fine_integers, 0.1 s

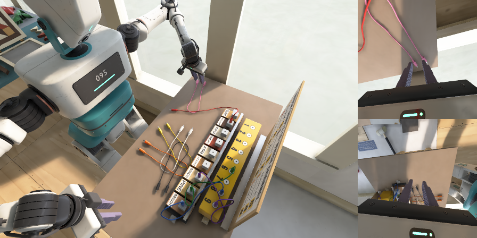R 400 -297 170, 7 25 -97, -96 26 0, 33. L 290 464 65, 4 38 -93, -99 11 1, 33. Base. Camera 655 -271 788, -35 49 -80, 84 53 -4
40023,-29668,17027,-17726,23253,2408,3251,29018,46389,6486,-18867,21138,3768,3300,0,0,0

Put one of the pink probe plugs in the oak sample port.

40011,-29665,17026,-17725,23251,2409,3251,27761,47412,6051,-21273,18339,5044,3300,-1,0,0
